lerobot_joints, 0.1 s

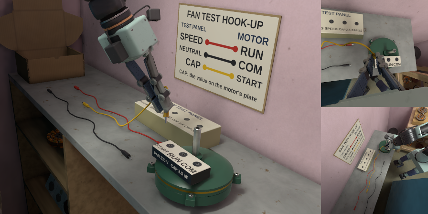R joints -23 -6 -30 114 -33 61 32, 414 -186 183, 16 -46 -87, -46 -82 34, 11. Torso joints 254. Base. Camera -208 -305 429, 91 18 -38, 21 -98 5
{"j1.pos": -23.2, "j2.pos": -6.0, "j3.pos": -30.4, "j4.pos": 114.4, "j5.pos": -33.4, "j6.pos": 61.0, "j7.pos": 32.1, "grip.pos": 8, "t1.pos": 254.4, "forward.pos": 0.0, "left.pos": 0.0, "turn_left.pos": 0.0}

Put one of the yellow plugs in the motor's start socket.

{"j1.pos": -22.1, "j2.pos": -10.5, "j3.pos": -28.3, "j4.pos": 119.4, "j5.pos": -38.6, "j6.pos": 58.4, "j7.pos": 43.6, "grip.pos": 0, "t1.pos": 254.4, "forward.pos": -0.1, "left.pos": 0.0, "turn_left.pos": 0.0}
